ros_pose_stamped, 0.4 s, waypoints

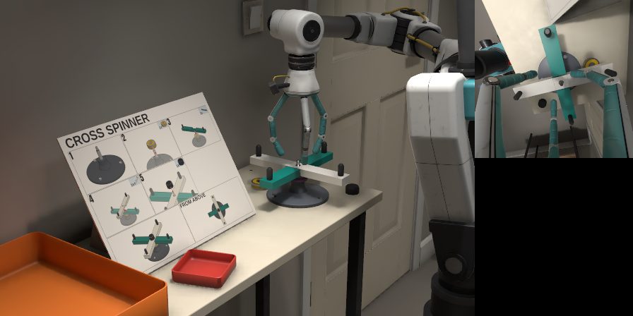R 448 -124 916, 0 0 -100, 68 -74 0, 79, tips 0 -46 199, 40 23 199, -40 23 199. Base. Camera -398 1278 1476, 56 -76 -33, -81 -59 -1
pose: {position: {x: 0.4482, y: -0.1240, z: 0.9159}, orientation: {x: -0.931, y: -0.364, z: 0.002, w: 0.001}}
gripper: {position: 0.0792}
thumb: {thumb_x: 0.0000, thumb_y: -0.0462, thumb_z: 0.1992}
index: {index_x: 0.0400, index_y: 0.0231, index_z: 0.1994}
middle: {middle_x: -0.0397, middle_y: 0.0226, middle_z: 0.1994}
base: {forward: 0.0000, left: 0.0000, turn_left: 0.000}

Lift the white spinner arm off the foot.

pose: {position: {x: 0.4486, y: -0.1240, z: 0.8759}, orientation: {x: -0.931, y: -0.365, z: 0.001, w: 0.001}}
gripper: {position: 0.0799}
thumb: {thumb_x: 0.0000, thumb_y: -0.0464, thumb_z: 0.1992}
index: {index_x: 0.0406, index_y: 0.0230, index_z: 0.1995}
middle: {middle_x: -0.0399, middle_y: 0.0228, middle_z: 0.1994}
base: {forward: 0.0000, left: 0.0002, turn_left: 0.000}
